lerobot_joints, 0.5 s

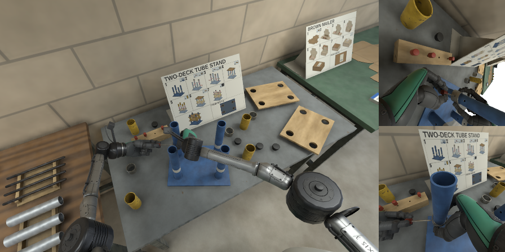R joints 90 -19 -97 48 -133 56 -68, 590 271 99, 9 51 -86, 95 -30 -7, 36, tips 15 19 124, 24 70 125, 6 71 125, -10 43 56, -22 42 51. L joints 51 54 -39 48 128 -74 39, 583 366 90, 3 -100 -2, -64 -3 77, 5, tips 15 -35 124, 24 -55 126, 6 -56 125, -10 -42 56, -22 -42 51. Torso joints 212. Base. Camera 172 164 770, 61 8 -79, 7 -100 -4
{"right_j1.pos": 89.7, "right_j2.pos": -19.2, "right_j3.pos": -97.0, "right_j4.pos": 47.8, "right_j5.pos": -132.7, "right_j6.pos": 56.0, "right_j7.pos": -68.2, "right_grip.pos": 38, "right_thumb_x.pos": 15.2, "right_thumb_y.pos": 19.4, "right_thumb_z.pos": 124.2, "right_index_x.pos": 23.6, "right_index_y.pos": 70.3, "right_index_z.pos": 125.1, "right_middle_x.pos": 5.8, "right_middle_y.pos": 70.9, "right_middle_z.pos": 125.0, "right_ring_x.pos": -10.0, "right_ring_y.pos": 43.2, "right_ring_z.pos": 55.8, "right_little_x.pos": -22.0, "right_little_y.pos": 41.6, "right_little_z.pos": 50.6, "left_j1.pos": 50.9, "left_j2.pos": 53.5, "left_j3.pos": -38.9, "left_j4.pos": 47.7, "left_j5.pos": 127.9, "left_j6.pos": -74.3, "left_j7.pos": 38.8, "left_grip.pos": 5, "left_thumb_x.pos": 14.9, "left_thumb_y.pos": -35.3, "left_thumb_z.pos": 124.3, "left_index_x.pos": 24.3, "left_index_y.pos": -54.6, "left_index_z.pos": 125.7, "left_middle_x.pos": 6.2, "left_middle_y.pos": -55.8, "left_middle_z.pos": 125.4, "left_ring_x.pos": -10.0, "left_ring_y.pos": -42.5, "left_ring_z.pos": 56.1, "left_little_x.pos": -21.7, "left_little_y.pos": -41.8, "left_little_z.pos": 51.1, "t1.pos": 212.3, "forward.pos": 0.0, "left.pos": 0.0, "turn_left.pos": 0.0}

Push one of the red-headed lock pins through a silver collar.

{"right_j1.pos": 89.7, "right_j2.pos": -19.2, "right_j3.pos": -97.0, "right_j4.pos": 47.8, "right_j5.pos": -132.7, "right_j6.pos": 56.0, "right_j7.pos": -68.2, "right_grip.pos": 23, "right_thumb_x.pos": 16.5, "right_thumb_y.pos": 34.3, "right_thumb_z.pos": 121.2, "right_index_x.pos": 22.6, "right_index_y.pos": 62.7, "right_index_z.pos": 123.4, "right_middle_x.pos": 6.6, "right_middle_y.pos": 64.4, "right_middle_z.pos": 123.0, "right_ring_x.pos": -10.1, "right_ring_y.pos": 43.4, "right_ring_z.pos": 55.7, "right_little_x.pos": -21.7, "right_little_y.pos": 41.6, "right_little_z.pos": 50.5, "left_j1.pos": 49.3, "left_j2.pos": 53.7, "left_j3.pos": -38.4, "left_j4.pos": 50.6, "left_j5.pos": 128.3, "left_j6.pos": -72.3, "left_j7.pos": 40.0, "left_grip.pos": 0, "left_thumb_x.pos": 17.5, "left_thumb_y.pos": -47.1, "left_thumb_z.pos": 120.5, "left_index_x.pos": 22.0, "left_index_y.pos": -46.3, "left_index_z.pos": 122.7, "left_middle_x.pos": 5.9, "left_middle_y.pos": -51.6, "left_middle_z.pos": 123.4, "left_ring_x.pos": -10.6, "left_ring_y.pos": -42.0, "left_ring_z.pos": 56.6, "left_little_x.pos": -21.1, "left_little_y.pos": -41.0, "left_little_z.pos": 51.8, "t1.pos": 212.3, "forward.pos": 0.0, "left.pos": 0.0, "turn_left.pos": 0.0}
